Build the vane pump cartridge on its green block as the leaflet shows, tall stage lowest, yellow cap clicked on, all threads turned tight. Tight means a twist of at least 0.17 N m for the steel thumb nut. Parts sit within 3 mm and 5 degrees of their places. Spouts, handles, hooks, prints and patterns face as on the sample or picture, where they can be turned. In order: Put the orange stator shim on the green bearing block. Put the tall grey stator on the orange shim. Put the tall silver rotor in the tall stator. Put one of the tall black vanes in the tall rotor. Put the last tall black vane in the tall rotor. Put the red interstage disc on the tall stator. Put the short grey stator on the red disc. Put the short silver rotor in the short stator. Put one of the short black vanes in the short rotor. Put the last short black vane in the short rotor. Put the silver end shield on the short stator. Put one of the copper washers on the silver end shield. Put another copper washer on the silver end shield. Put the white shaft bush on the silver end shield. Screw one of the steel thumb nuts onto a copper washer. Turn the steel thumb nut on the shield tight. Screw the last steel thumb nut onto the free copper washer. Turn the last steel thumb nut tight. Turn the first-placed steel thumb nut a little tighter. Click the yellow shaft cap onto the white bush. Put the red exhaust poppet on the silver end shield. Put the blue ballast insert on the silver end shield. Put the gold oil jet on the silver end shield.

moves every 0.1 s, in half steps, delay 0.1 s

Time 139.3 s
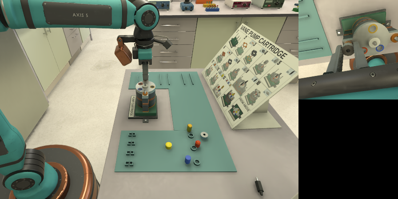C539 R494597404500600500503500400023

R498498498500628500500
R498498498500640500500
R497498499500644500500
R499498498500644500500
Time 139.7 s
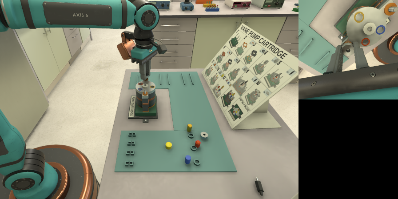C539 R494597404500600500439500421023

R499498499500646500500
R498498499500646500500
R498498499500646500500
R498498498500646500500
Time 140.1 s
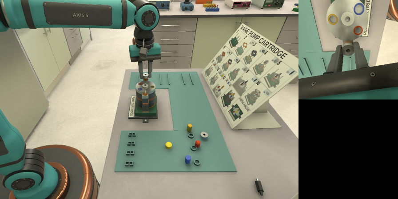C539 R494597404500600500400500491023

R498498498500646500500
R498498498500646500500
R497498499500644500500
R497498500500644500500
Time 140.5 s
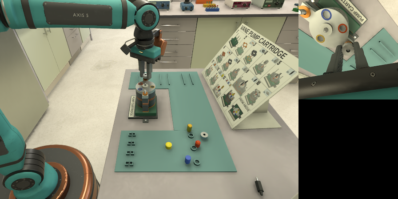C539 R494597404500600500426500567023

R497498497500646500500
R497498498500646500500
R496498499500646500500
R498498500500646500500
